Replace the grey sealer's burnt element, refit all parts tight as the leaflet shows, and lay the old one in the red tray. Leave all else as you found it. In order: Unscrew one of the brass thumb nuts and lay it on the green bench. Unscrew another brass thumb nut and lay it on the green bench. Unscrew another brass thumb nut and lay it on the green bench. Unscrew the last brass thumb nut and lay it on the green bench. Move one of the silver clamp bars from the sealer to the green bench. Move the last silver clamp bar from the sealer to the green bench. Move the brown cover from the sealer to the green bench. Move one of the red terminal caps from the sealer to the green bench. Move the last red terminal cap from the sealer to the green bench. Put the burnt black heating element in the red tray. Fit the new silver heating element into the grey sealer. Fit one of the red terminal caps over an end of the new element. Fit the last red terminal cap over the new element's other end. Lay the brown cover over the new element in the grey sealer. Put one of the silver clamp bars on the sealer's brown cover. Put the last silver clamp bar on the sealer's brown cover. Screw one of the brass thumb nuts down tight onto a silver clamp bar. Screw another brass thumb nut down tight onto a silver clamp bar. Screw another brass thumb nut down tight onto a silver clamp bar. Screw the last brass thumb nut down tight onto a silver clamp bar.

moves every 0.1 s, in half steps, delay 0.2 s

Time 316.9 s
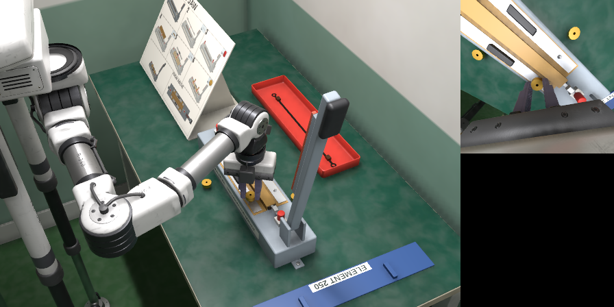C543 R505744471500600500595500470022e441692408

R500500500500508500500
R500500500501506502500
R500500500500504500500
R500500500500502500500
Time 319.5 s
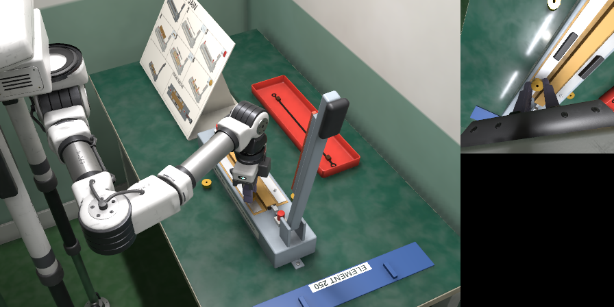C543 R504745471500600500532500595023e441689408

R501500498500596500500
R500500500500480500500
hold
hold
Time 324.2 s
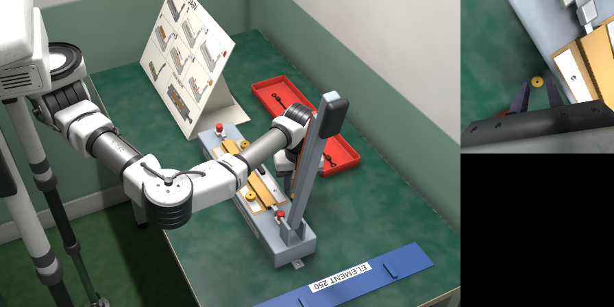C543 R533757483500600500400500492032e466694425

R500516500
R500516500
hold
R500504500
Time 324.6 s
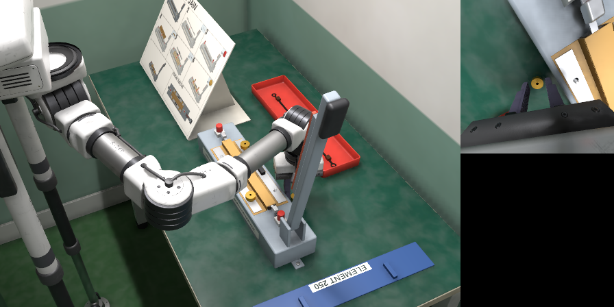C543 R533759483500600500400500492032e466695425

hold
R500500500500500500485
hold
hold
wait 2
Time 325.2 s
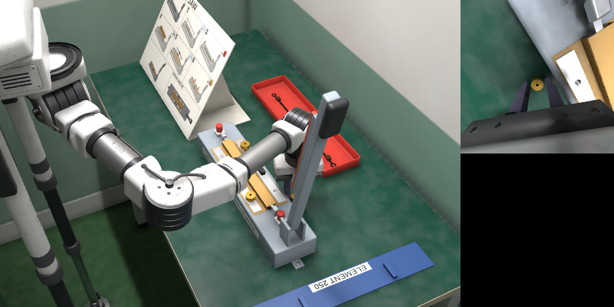C543 R533760483500600500400500492031e466695425

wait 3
R500490500500492500500
R500476500500478500500
R500456500500446500500
R500444500500414500500
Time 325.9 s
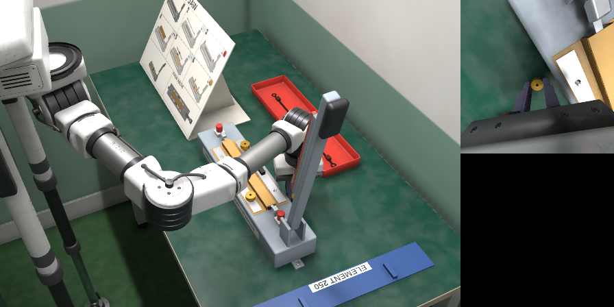C543 R533759483500600500400500491024e466695425

R500436500500394500500e499470496
R500434500500388500500
R495438497500386500500
R488446495500386500500
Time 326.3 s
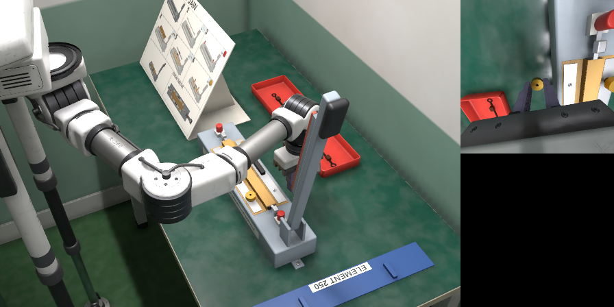C543 R533749483500600500419500442024e466689425

R476460490500386500500
R463474486501386502500
R453486480500388500500
R448494479500394500500e463506471
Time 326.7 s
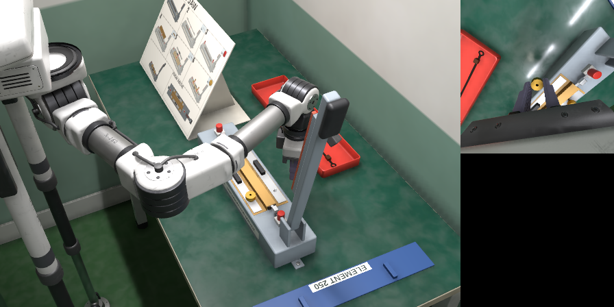C543 R531738482501600500485500401024e464683423

R456500483500416500500
R470502490500444500500
R486502496500472500500
hold
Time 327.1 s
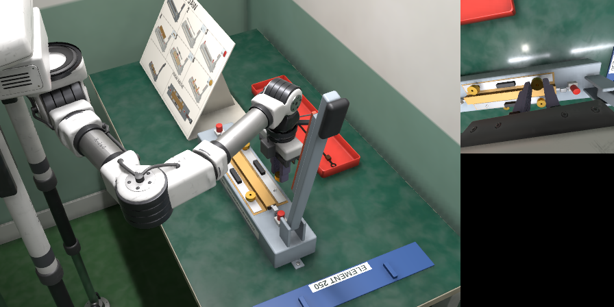C543 R521736479500600500554500416024e456683417

hold
hold
hold
hold
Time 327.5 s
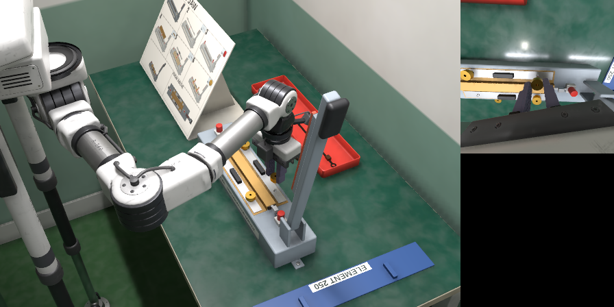C543 R520737478500600500564500423024e455684416

R501512498
R501522498500502500500
R501530498
R500530500500502500500
R500524500
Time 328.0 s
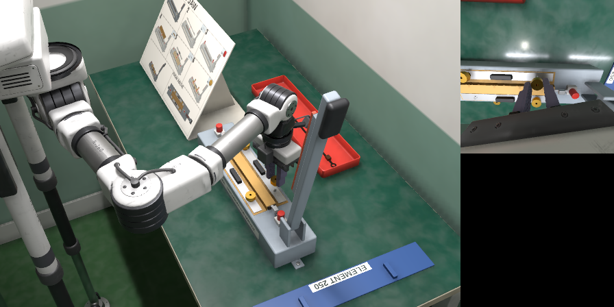C543 R520739478500600500563500422024e455685416

R500518500
hold
hold
R500502500500546500500
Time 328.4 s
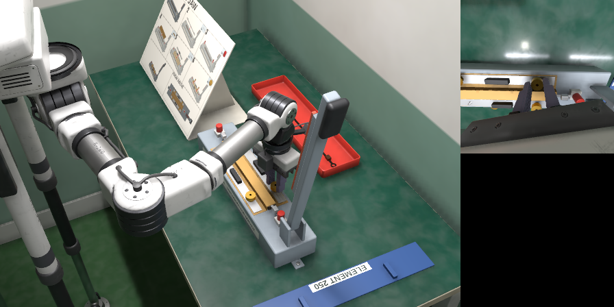C543 R520744478500600500563500422024e455687416

R500502500500594500500
R500502500501618502500e500508500
R500502500501620502500
R500498500501620502500
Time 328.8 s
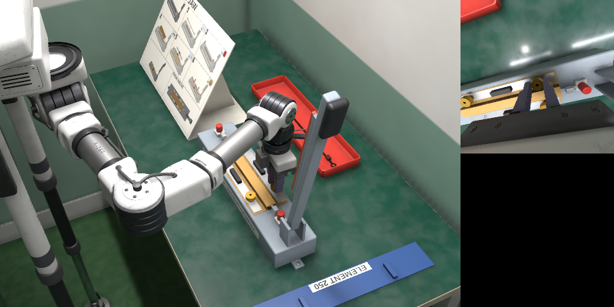C543 R520744478500600500527500404024e455687416

R500496500501614502500
R500494500500574500500
R499494498500530500500
hold
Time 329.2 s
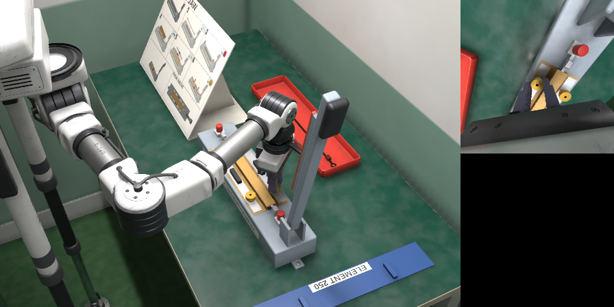C543 R520744478500600500450500414024e455687416

hold
R499498498500546500500e498508499
R500500500500592500500
R499500498500618500500
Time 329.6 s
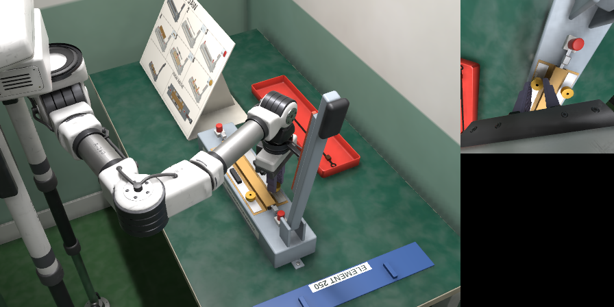C543 R520744478500600500443500418024e455687416

R499500498500620500500
R499500498500620500500
R499500498500618500500e498508499
R498500499501618502500
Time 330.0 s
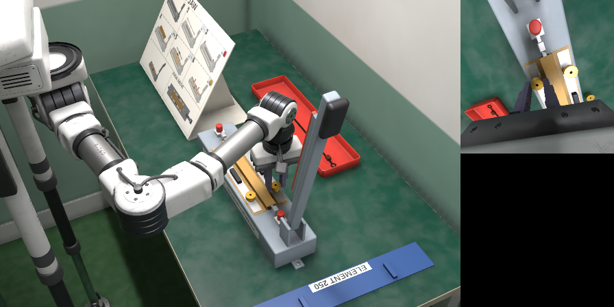C543 R520744478500600500401500484024e455688416

R498500499501620502500
R498500499501620502500
R498500499501620502500e500506500
R498500499501620502500
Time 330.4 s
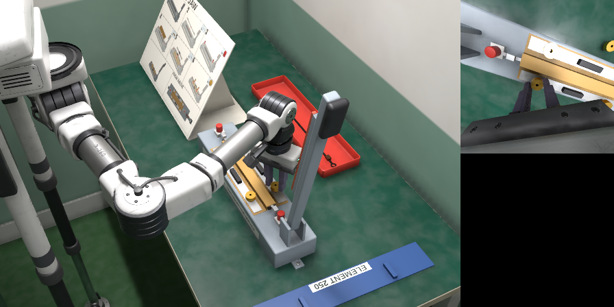C543 R520744478501600500422500562024e455689416

R498500499501620502500
R498500499501618502500e501514502
R498500499501618502500
R498500499502620501500
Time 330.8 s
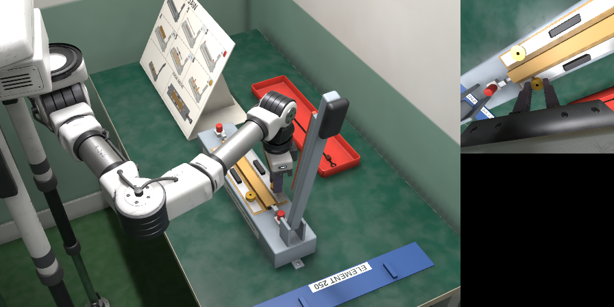C543 R520744478501600499494501600024e455690416

R498500499502620501500
R498500499502620501500
R496500501502620499500
R496500501502620499500
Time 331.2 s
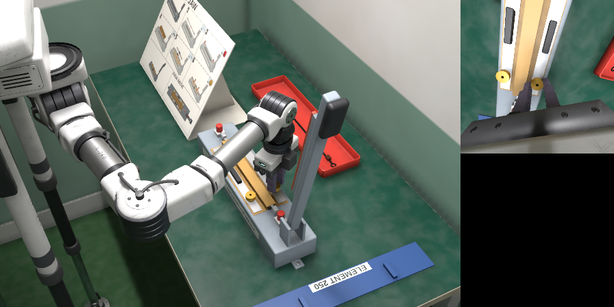C543 R520744478500600499570500571024e455692416

R498500501500618500500e501514502
R498500499500618500500
R498500501500612500510
R498500501500580500505
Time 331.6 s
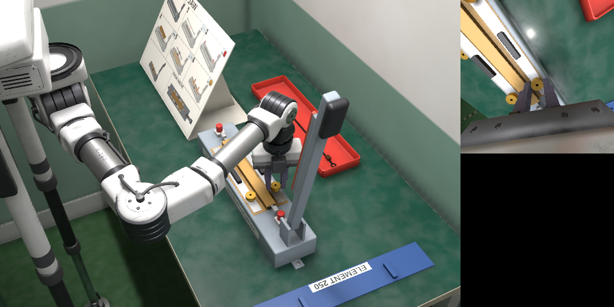C543 R520744478500600500600500496024e455693417

R498500501500542500500
R498500501500514500500
hold
hold
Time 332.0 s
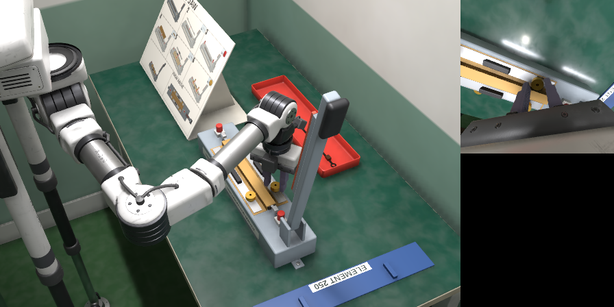C543 R520744478500600500587500450029e455695417

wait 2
R500502500500454500500
R500502500500408500500
R500500500500382500500
R500500500500382500500e500498500
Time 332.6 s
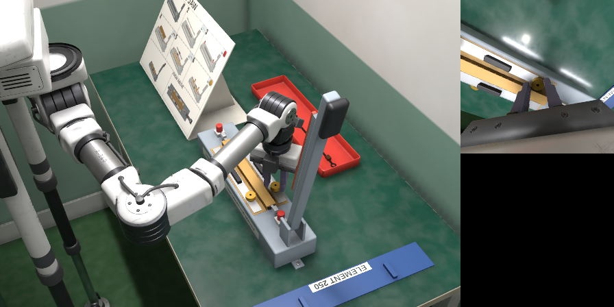C543 R520744478500600500595500468029e455695417

R499500498500380500500
R500500500500380500500
R500500500500380500500
R500500500500382500500
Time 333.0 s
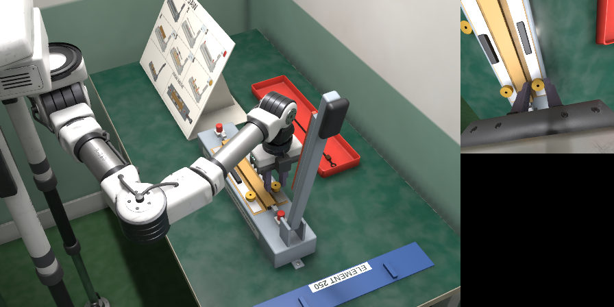C543 R520744478500600500587500549029e455694417

R500500500502382499500
R500498500502380499500e500498500
R500500500500380500500
R502500499499380498500
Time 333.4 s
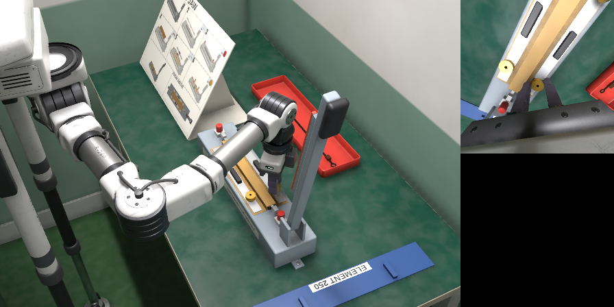C543 R520744478500600500523500597029e455691416

R502500499499382498500
R500500500500382500500
R500500500500380500500e500498500
R500500500500380500500
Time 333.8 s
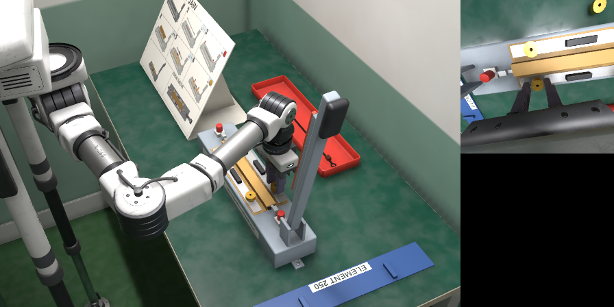C543 R520744478500600500443500582029e455690416

R500500500500380500500
R500500500500382500500
R500500500500382500500e500498500
R500500500500380500500
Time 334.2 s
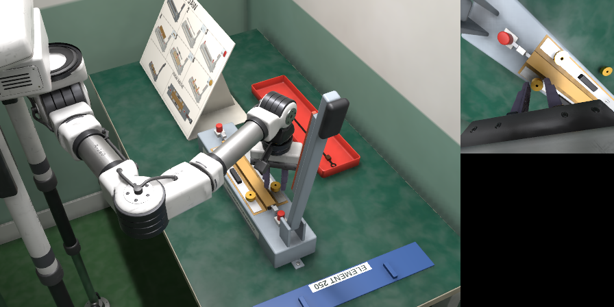C543 R520744478500600500401500512029e455689416

R500500500500380500500
R500500500500380500500
R500500500500382500500e500498500
R500500500500382500500
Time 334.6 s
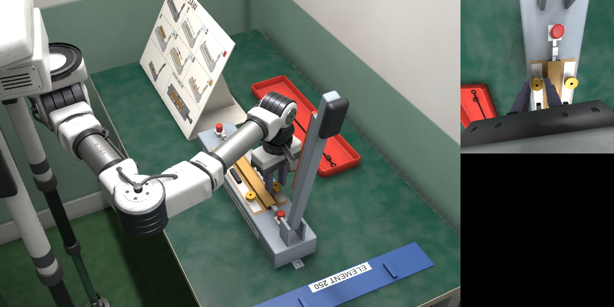C543 R520744478500600500424500435029e455688416

R500500500500380500500
R500500500500380500500
R500500500500380500500e500500500
R502500499500388500489
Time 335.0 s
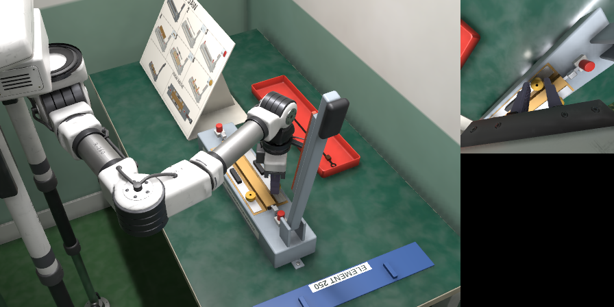C543 R520744478500600500498500400029e455687416

R500500500500422500500
R500500500500460500500
R500500500500486500500
hold
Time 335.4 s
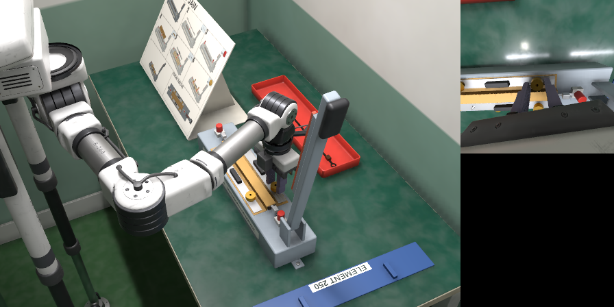C543 R520744478500600500559500419029e455687416

hold
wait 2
R500500500500546500500
R500500500500592500500e500504500
R500500500500616500500
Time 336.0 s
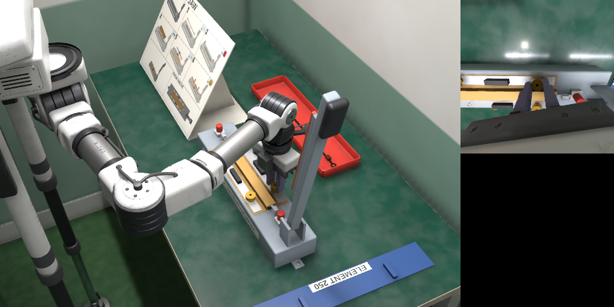C543 R520744478500600500562500421023e455687416

R500500500500618500500
R500500500500620500500e498506499
R500500500500620500500
R500500500500620500500
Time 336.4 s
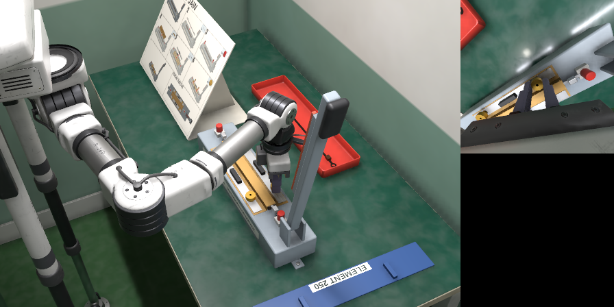C543 R520744478500600500495500400023e455687416

R499500498500620500500
R499500498500620500500e498508499
R499500498501620502500
R499500498501620502500
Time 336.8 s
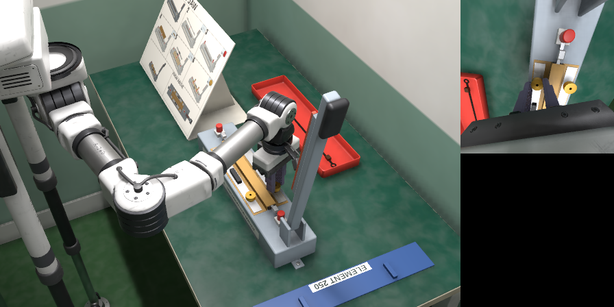C543 R520744478500600500422500437023e455688416

R499500498501618502500
R499500498501618502500
R498500499501620502500e500506500
R498500499501620502500
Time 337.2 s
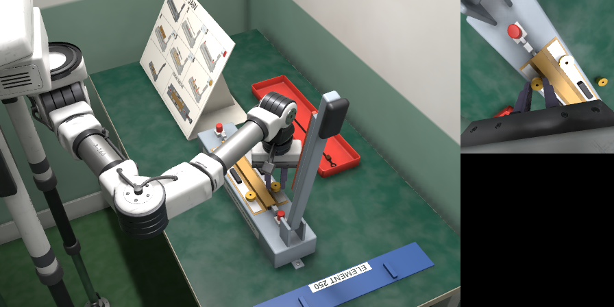C543 R520744478500600500401500515023e455689416

R498500499501620502500
R498500499501620502500e501512502
R498500499501620502500
R498500499501618502500
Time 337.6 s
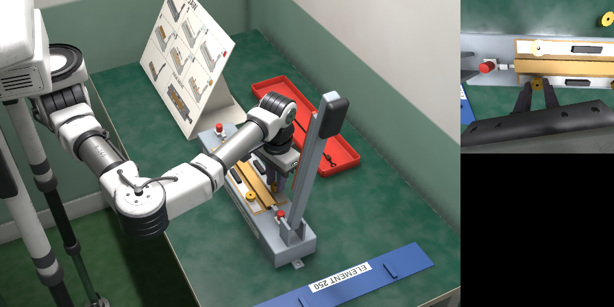C543 R520744478501600500445501584023e455690416

R496500499502618501500
R496500499502620501500
R496500499502620501500
R496500499501620502500
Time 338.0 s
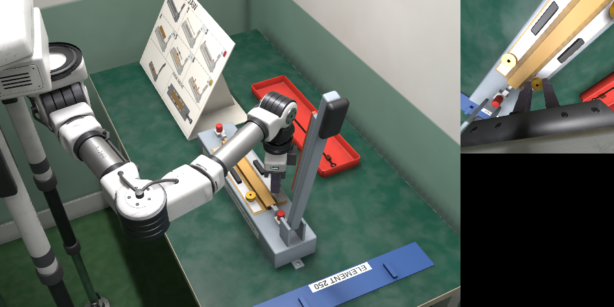C543 R520744478500600499525500597023e455691416

R496500501500620500500e501514502
R496500501500618500500
R496500501500618500500
R496500501500620500500
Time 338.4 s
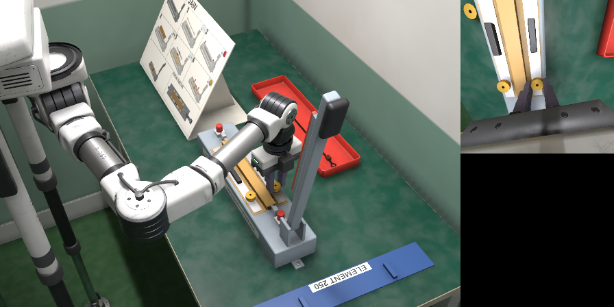C543 R520744478500600500589500546023e455693416

R498500501500614500510
R498500501500578500506
R498500501500540500500
R498500501500514500500
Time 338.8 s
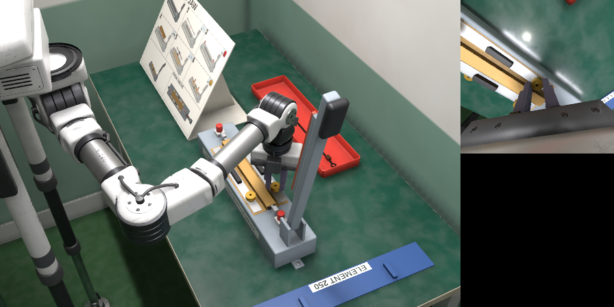C543 R520744478500600500594500466023e455694417

hold
hold
hold
hold
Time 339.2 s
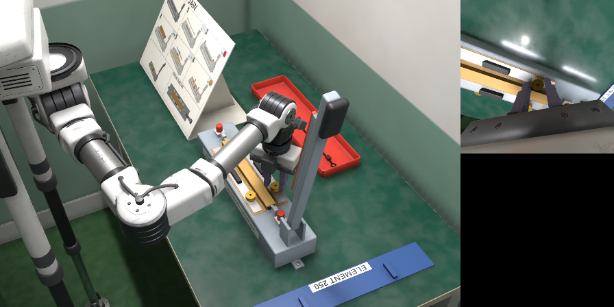C543 R520744478500600500586500449029e455695417

R500500500500456500500
R500500500500412500500
R500500500500388500500e500498500
R500500500500386500500
R500500500500386500500
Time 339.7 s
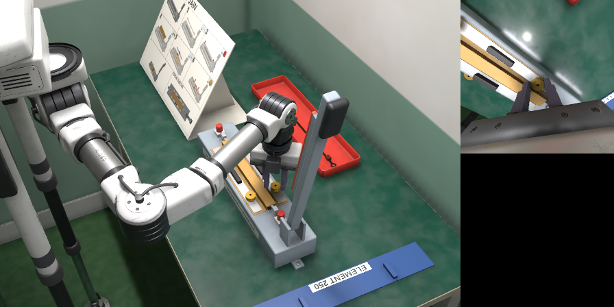C543 R520744478500600500599500486029e455694416

R500500500500386500500
R500500500500388500500
R500500500500388500500
R500500500500386500500e500498500
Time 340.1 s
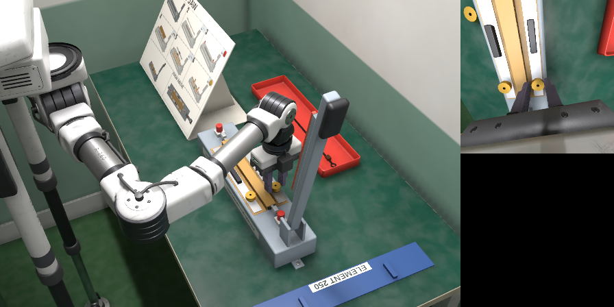C543 R520744478500600500579500561029e455693416

R500500500500386500500
R500500500500386500500
R500500500500386500500
R500500500502386499500
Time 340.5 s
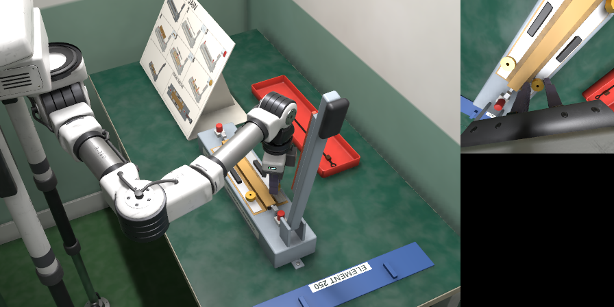C543 R520744478500600500512500599029e455691416

R500500500502388499500e498502499
R502500499500388500500
R500500500500386500500
R500500500500386500500
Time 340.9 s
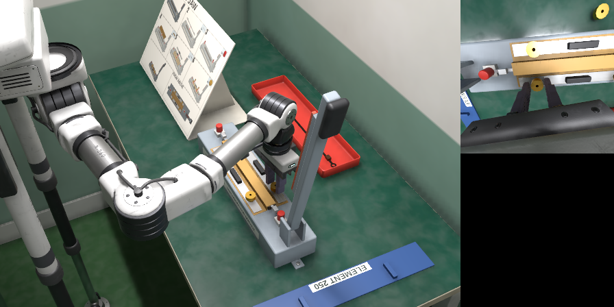C543 R520744478500600500438500578029e455690416

R500500500500386500500
R500500500499386498500
R500500500500386500500e500502500
R500500500500388500500
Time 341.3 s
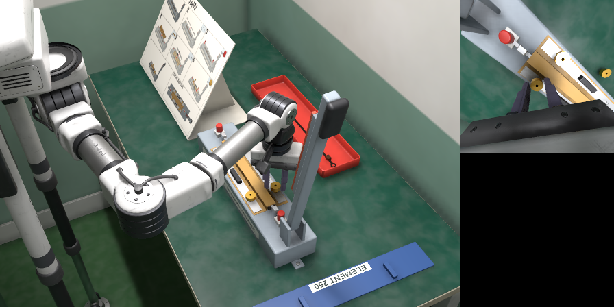C543 R520744478500600500400500510029e455689416

R502500499500388500500
R500500500500386500500
R500498500500386500500
R500500500500386500500
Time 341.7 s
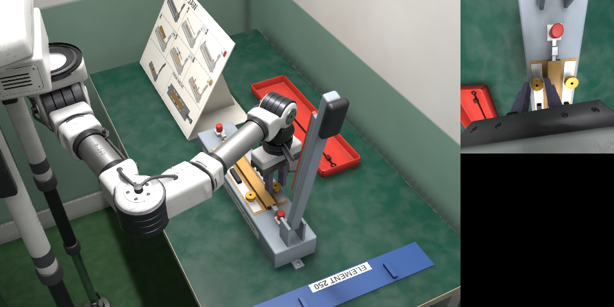C543 R520744478500600500423500436029e455688416

R500500500500394500489e500500500
R500500500500424500500
R500500500500460500500
R500500500500486500500
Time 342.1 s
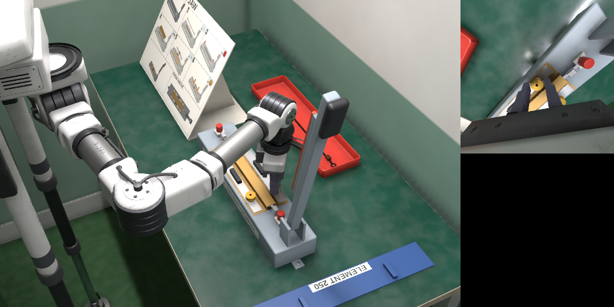C543 R520744478500600500488500401029e455687416

hold
hold
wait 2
R500500500500544500500
R500500500500588500500
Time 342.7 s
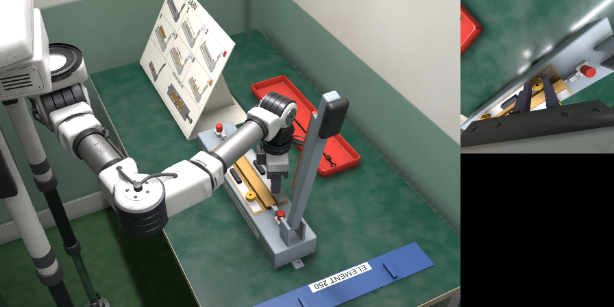C543 R520744478500600500499500400024e455687416

R500500500500612500500e498508499
R499500498500614500500
R499500498500614500500
R499500498500614500500
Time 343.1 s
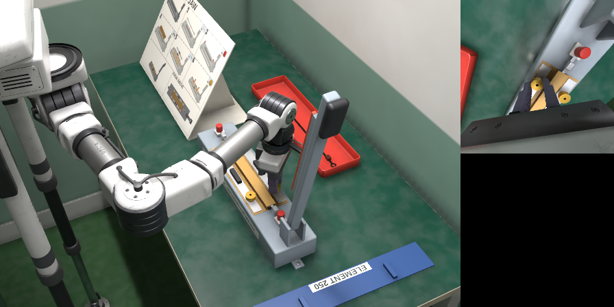C543 R520744478500600500452500412024e455688416

R499500498500614500500
R499500498500614500500
R499500498500614500500
R499500498500612500500e498512499
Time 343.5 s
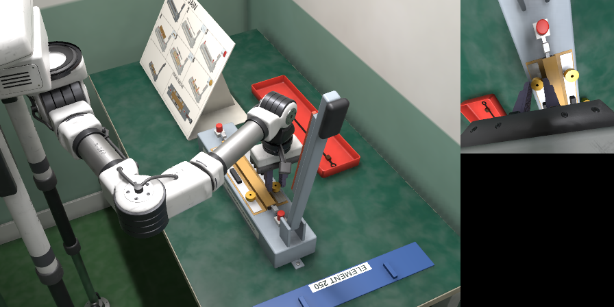C543 R520744478500600500404500473024e455688416

R498500499500612500500
R498500499500614500500
R498500499500614500500
R498500499500614500500
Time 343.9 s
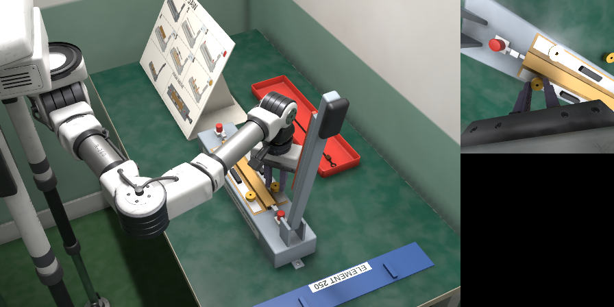C543 R520744478500600500413500550024e455690416

R498500499500614500500
R498500499500614500500
R498500499500614500500e498510499
R498500499500614500500
